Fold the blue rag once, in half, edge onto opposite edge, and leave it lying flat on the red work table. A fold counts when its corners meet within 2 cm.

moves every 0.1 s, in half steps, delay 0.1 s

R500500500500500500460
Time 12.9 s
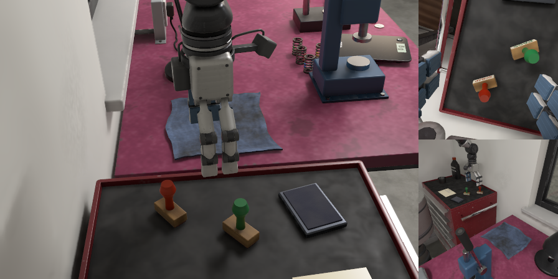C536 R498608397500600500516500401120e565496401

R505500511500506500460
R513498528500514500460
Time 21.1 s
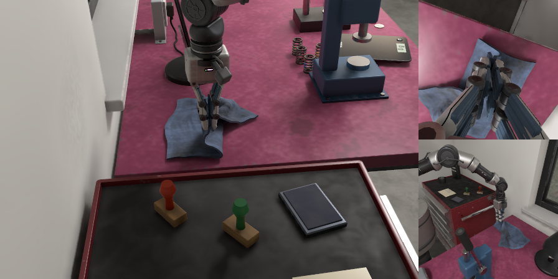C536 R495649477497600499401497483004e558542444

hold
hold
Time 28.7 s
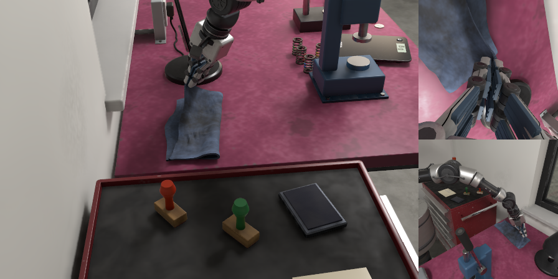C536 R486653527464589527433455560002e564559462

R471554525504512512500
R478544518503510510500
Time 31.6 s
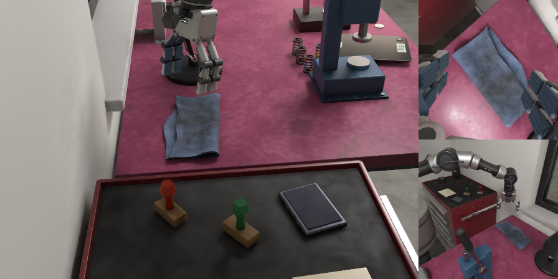C536 R485630486484598487434500575105e561545451

R495488531502518506460
R491486553504530509460
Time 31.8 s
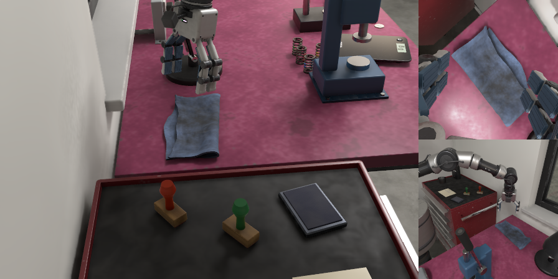C536 R485630487483598487436499577102e561545451

R490492564504536512462
R489502570505538514500
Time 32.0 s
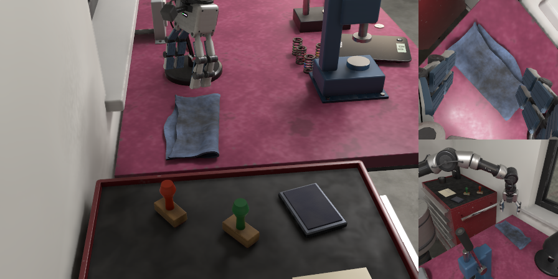C536 R484628492479597491444496583088e562544452

R488510573504540516500
R489516570503538518500
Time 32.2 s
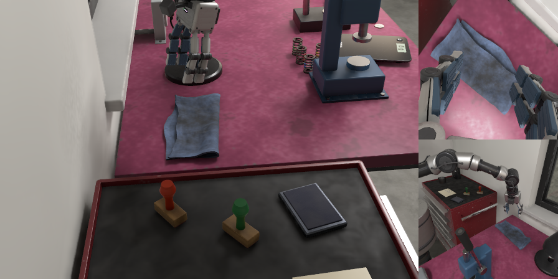C536 R483629499473596495455493589069e563545454

R490520571503540518500
R489526567500538517500
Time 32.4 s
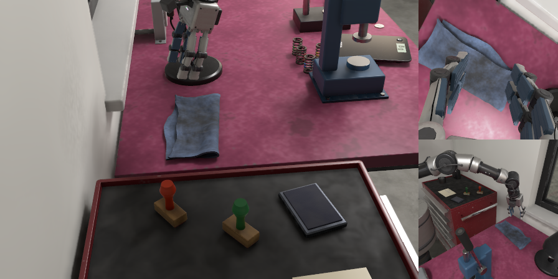C536 R482630506468595499468490594062e564547456

R489530567501538519500
R490536561500536520500
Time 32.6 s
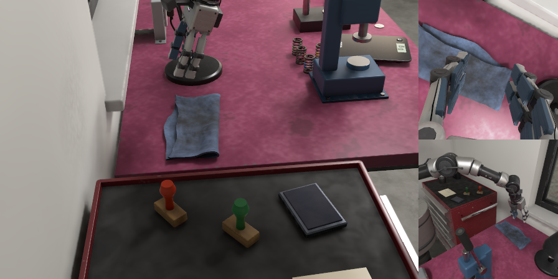C536 R481633512463593504481488597062e565549458

R489540560498536521500
R491546556496536522500
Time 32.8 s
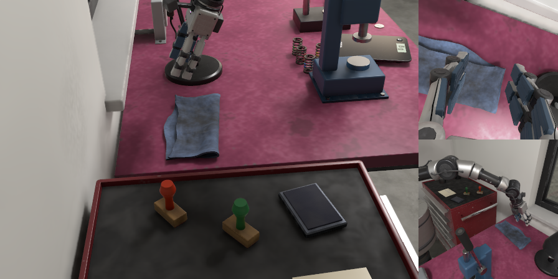C536 R480636518457590508493488599062e566552461

R491550553495536524500
R492554547495536524500
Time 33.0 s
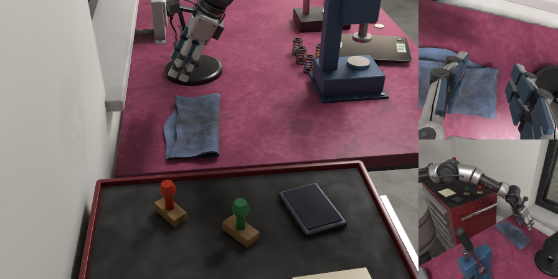C536 R479641523452587512506489599062e566556463

R493556542495534524500
R493550532495528521500
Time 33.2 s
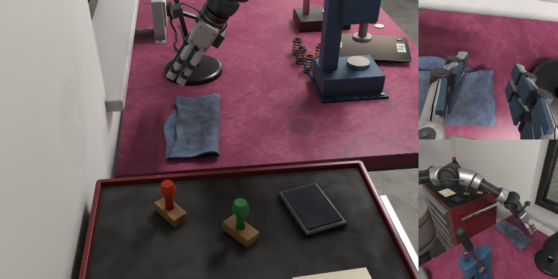C536 R478646528447583516518493598062e567559465

R496540522496522515500
R499524513497512510500
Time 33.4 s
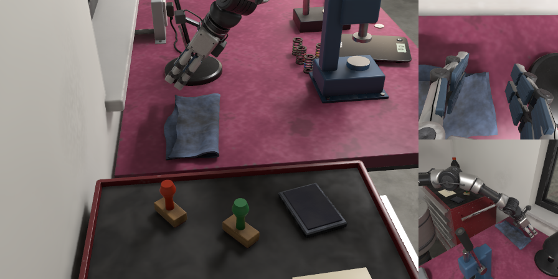C536 R477650531444580520527496596062e567563466

hold
hold
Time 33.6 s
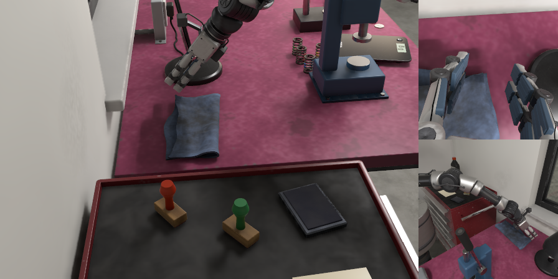C536 R477652532442579521531497595062e567565466

hold
hold
hold
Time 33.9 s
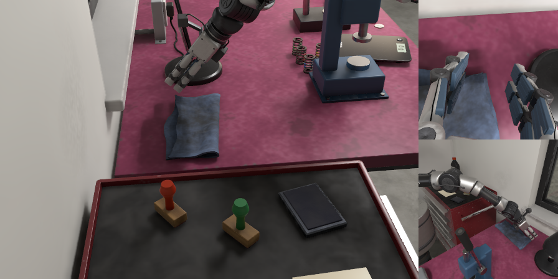C536 R477652532442579521531498595062e567566467

R494504499501506502460
R489508498501512504460
R484514494500516507460
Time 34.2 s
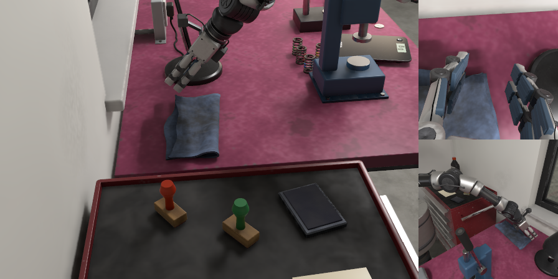C536 R477653532442579522532497595060e567566466

R482518496500516507460
R484520494500514507460
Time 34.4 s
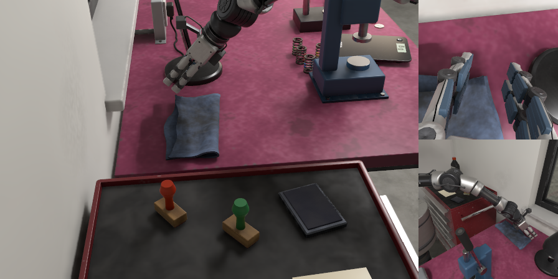C536 R476654531442577525537498593046e566566465

R485522496499510506500
R490524500498508504500
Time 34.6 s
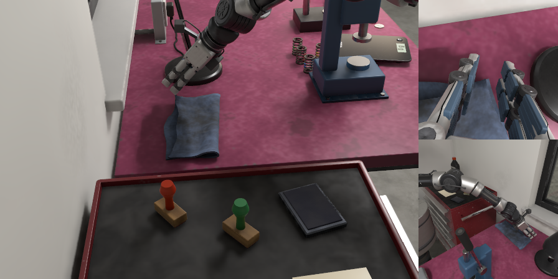C536 R474656531441576528541499591029e565567464

R492526503
R492524506501502502500
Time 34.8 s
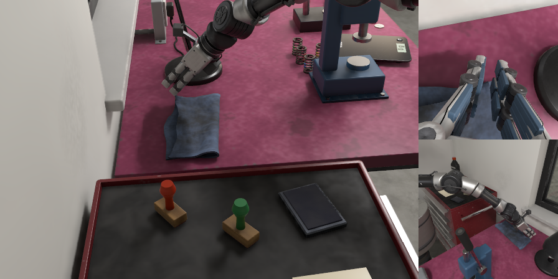C536 R473658531441575529544500590011e564570464

R492524506
R494522509
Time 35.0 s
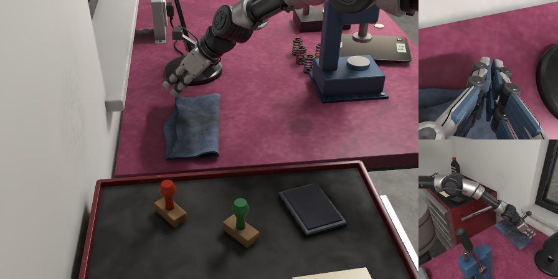C536 R472660531441575529545500590003e564573464

R495522511
R497518512
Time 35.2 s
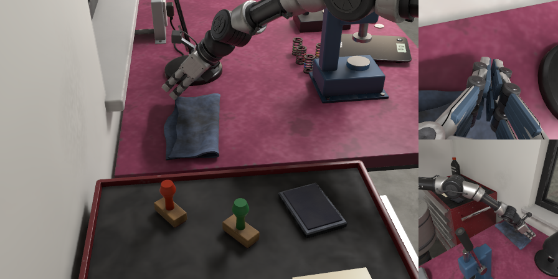C536 R471662532441575529545500590003e564576464

R498514511
R499508508
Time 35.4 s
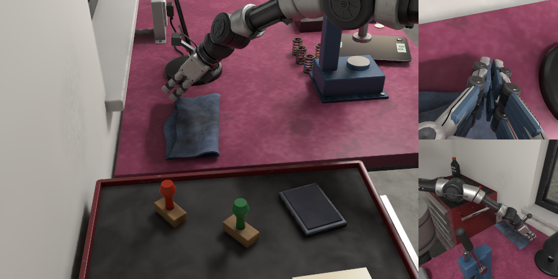C536 R471664533441575530545500590003e564580464

hold
R498502501
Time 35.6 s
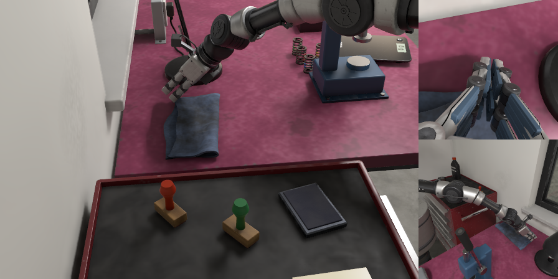C536 R471665534441575530545500590003e564583464

R500502500
hold
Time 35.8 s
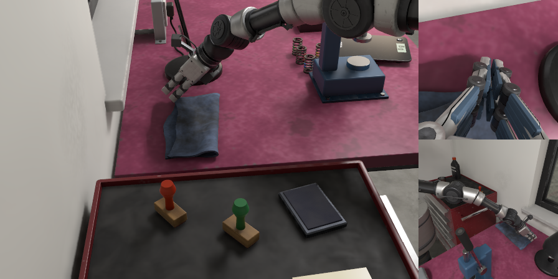C536 R471665534440575530545500589003e565584464

hold
R500488500498500497500
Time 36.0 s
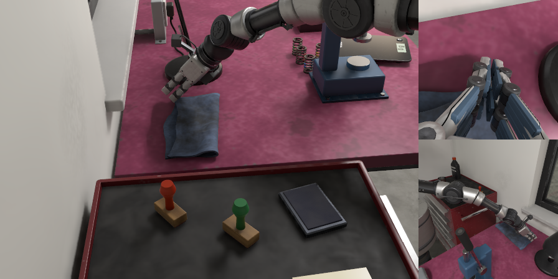C536 R471665534440575530545500589003e564584464

R500474497496500495540
R502450496497500492540
